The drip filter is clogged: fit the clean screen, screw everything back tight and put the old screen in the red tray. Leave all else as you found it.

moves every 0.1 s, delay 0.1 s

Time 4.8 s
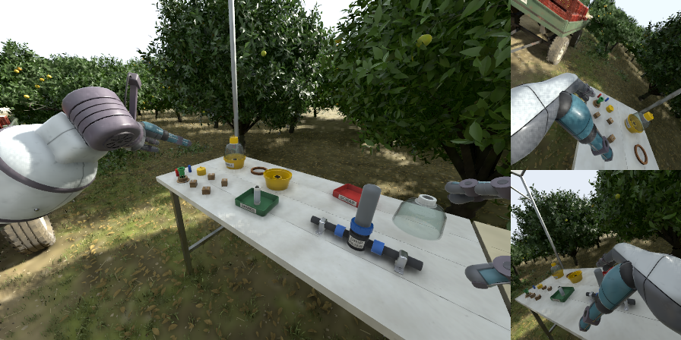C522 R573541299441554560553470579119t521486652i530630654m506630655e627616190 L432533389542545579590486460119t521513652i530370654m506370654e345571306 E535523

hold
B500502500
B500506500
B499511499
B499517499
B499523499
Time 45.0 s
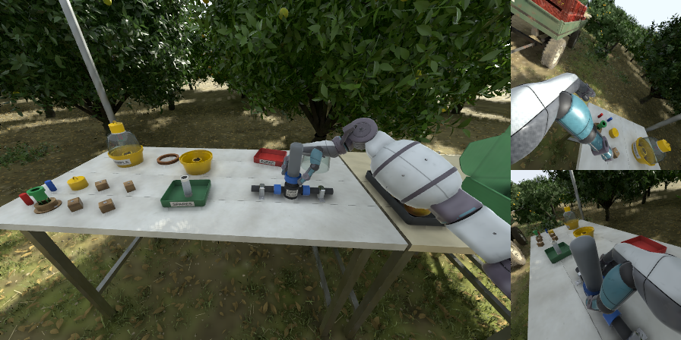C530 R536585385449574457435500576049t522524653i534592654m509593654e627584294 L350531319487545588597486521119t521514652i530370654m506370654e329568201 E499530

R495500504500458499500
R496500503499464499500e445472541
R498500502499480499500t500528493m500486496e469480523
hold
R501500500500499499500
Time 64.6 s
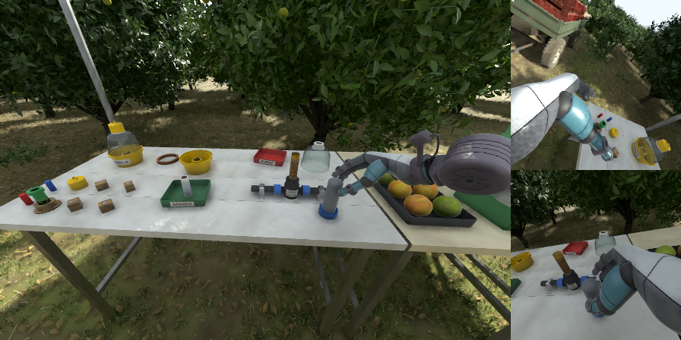C530 R565572358435574519528500596059t521519653i534598655m509597654e668554236 L350530319487545589597486521119t521514652i530370654m506370654e329568201 E499530

R488472507496523492500i500495500e481517556
R483479510495528491500t500501500i500500501m500500501e469518576
R481480512494530491500t501508499i500497500m500497500e458513587
R481482512493531491500t500501500i500499500m500498500e449505590
R480484512492531491500t500507499i500495499m500496499e443494587
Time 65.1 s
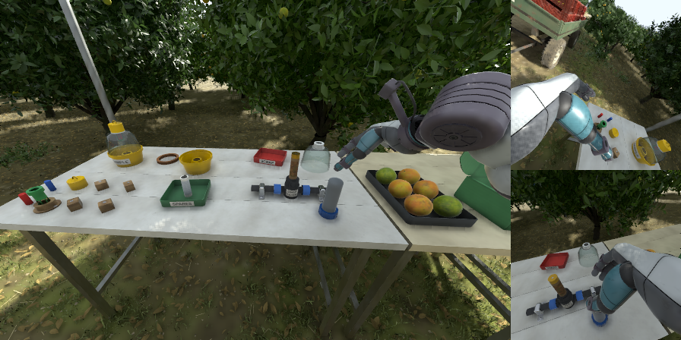C530 R562557362455582535563501578050t521524653i534594655m509594655e657559264 L350530319487545588597486521119t521514652i530370654m506370654e329568201 E499530

R481488510493525492500t500497500i500501500m500499500e453474566
R485493508494518494500i500501500e475455537
R491496505496513496500t500496501m500501501e489445517
R494497504496511498500e493445509
R494498504496510499500e491449507
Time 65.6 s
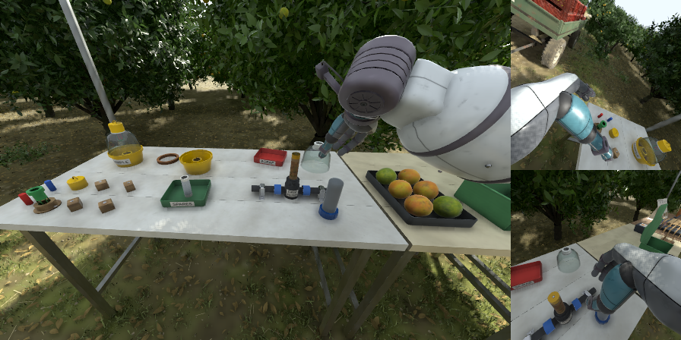C530 R555552366479590539588500547048t522524653i534592654m509592654e640545291 L350531319487545588597486521119t521514652i530370654m506370654e329568201 E499530

R493498506496510498500e489452507
R493498505496510498500e485454507 Le500500499
R493497505496510498500e483456507
R494497505496510499500e481461507
R491499507495514499500e473456510
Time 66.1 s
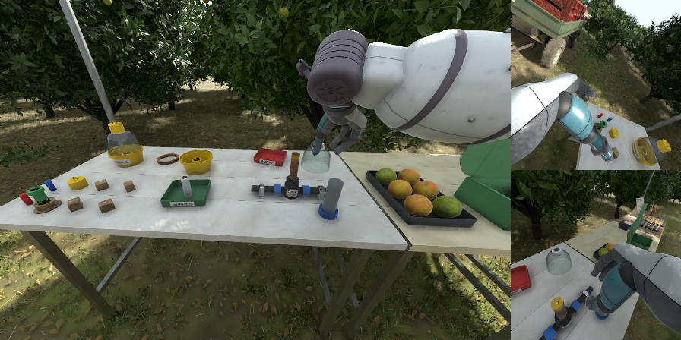C530 R552551369488593536595500530049t521523653i534592654m509592655e634520295 L350531319487545588597486521119t521514652i530370654m506370654e329568201 E499530

R486501511492521499500e456443515
R481500515490527499500e442438518
R478501517488531499500e433445519
R476504520486536501500e423455521
R475507523485540504500e417466522
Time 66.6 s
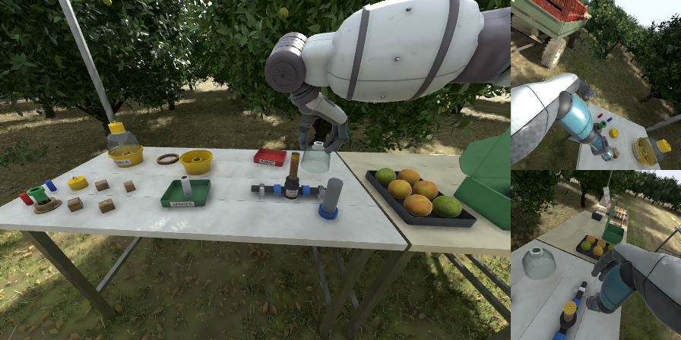C530 R545552375502597524600501490049t521523653i534592654m509592655e610493303 L350531319487545588597486521119t521514652i530370654m506370654e329568201 E499530

R475508524486541506500e422479519
R478508521488536507500e433490516
R487504513493522505500e460497509
hold
R501499499
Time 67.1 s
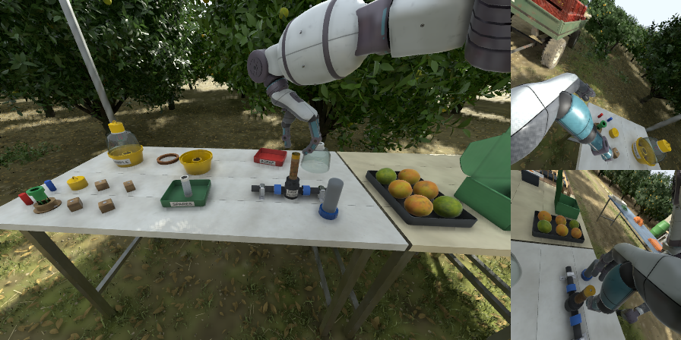C530 R534556384501600500574499433049t521523653i534592654m509592655e575483311 L350531319487545588597486521119t521514652i530370654m506370654e329568200 E499530

hold
hold
R499501500500500500500
R500504499t500504500i500497500m500496500
R501510498i500499500m500498499e499498499
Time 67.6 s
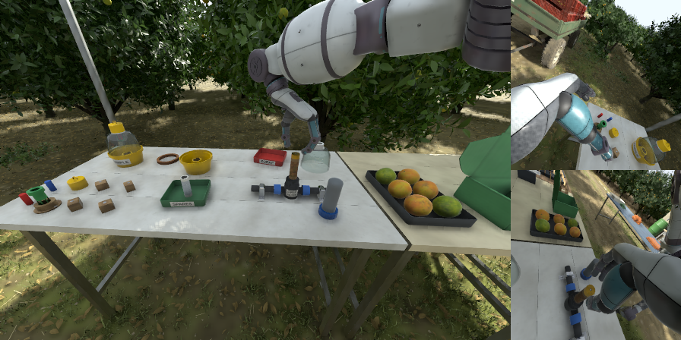C530 R534555384500600500574500433049t521523653i534592654m509592655e575483312 L350531319488545589597486521119t521514652i530370654m506370654e329568201 E499530

R501514498t500511498i499496499m500495498e497497499
R500514499t500502500i500498500m500499500e497498499
R499510500t500504499m500498500e498500500
R500505500t501510498i500495500m500494499
Rt500497500i500499500m500500501
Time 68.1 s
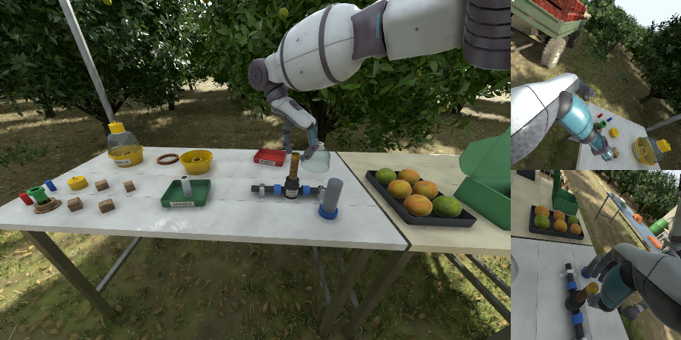C530 R534561383500600500574500433038t522530653i534589654m509588654e574482312 L350531319488545589597486521119t521514652i530370654m506370654e329568201 E499530

Rt500496501m500500501
Ri500498501m500498501
Rt500498501i500494501m500493500
Ri500490500m500490500
Ri500494500m500495500
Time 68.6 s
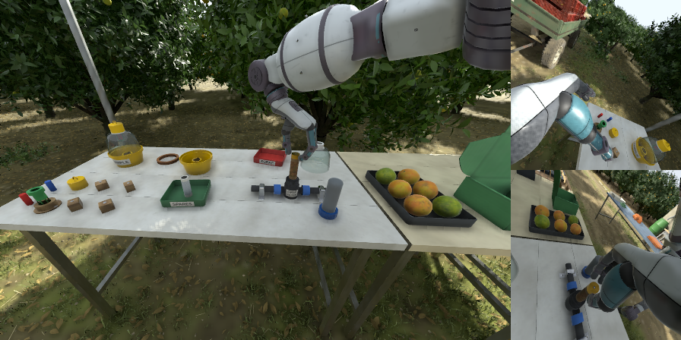C530 R534561383500600500574500433034t522529653i533583655m509582655e574482312 L350530319488545589597486521119t521514652i530370654m506370654e329568201 E499530

Ri500493500m500494500
Rt500505499i500498499m500499499
Rt501514497i499495498m500495498
Rt500504500i500499500m500499500
Rt500501500
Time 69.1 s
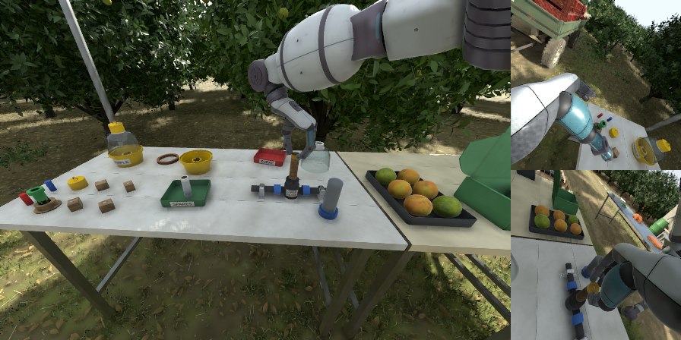C530 R534561383500600500574500433021t522533653i533576654m509574653e574482312 L350530319488545589597486521119t521514652i530370654m506370654e329568201 E499530

Rt500509499i499495499m499497499
Rt501518495i499491496m499493496
Rt502522494i498489496m499491496
Rm500493497
Rt502522493i498488496m500491497
Rt502522494
hold
R500500500500496500500
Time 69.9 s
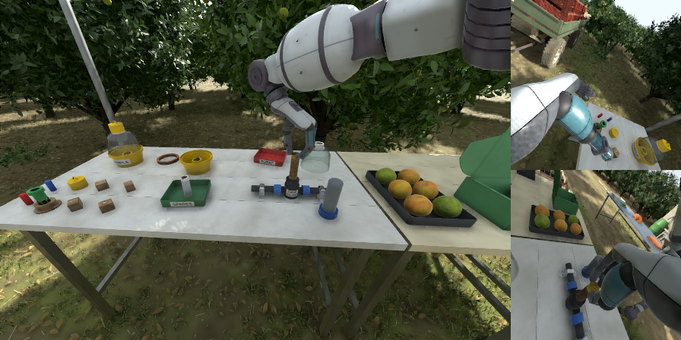C530 R534561383500600500574500433018t522535653i534575654m509572653e574483312 L350531319488545589597486521119t521514652i530370654m506370654e329568201 E499530

R499500501500476500500t501516496i499491498m500495498
R498500502500454500500t501515496e513485488
R498501502500442500500t501516496i498490497m499493497e528486484
R498501501500438500500t502517495i498488496m499491496e549503487
R499501501500438500500t502519494i497486495m499490495e560513487
